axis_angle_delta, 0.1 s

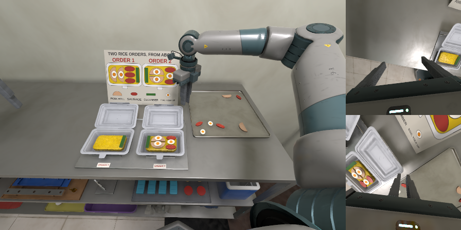R 610 -252 939, 0 1 -100, 45 -89 -1, 19. L 645 428 1053, 0 0 -100, 0 -100 0, 128. Base. Head -19 44. Camera 134 -26 1347, 68 -23 -69, -32 -95 0

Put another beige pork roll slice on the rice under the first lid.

right position: 1.8 -7.2 -0.7; rotation: -0.06 -0.02 1.00 11.0
left position: 0.0 0.0 0.0; rotation: 0.89 -0.45 -0.01 0.1
base: 0.0 0.0 0.0
